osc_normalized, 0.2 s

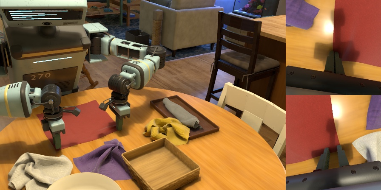R 506 -92 20, 1 0 -100, 100 0 1, 22. L 504 178 13, 1 0 -100, -100 0 -1, 1. Base. Camera 1423 -283 717, -75 47 -47, 51 86 5

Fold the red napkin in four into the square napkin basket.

[0.012, 0.006, -0.039, 0.000, 0.000, 0.000, 0.60, 0.000, 0.000, 0.000, 0.000, 0.000, 0.000, 0.95, 0.000, 0.000, 0.000]
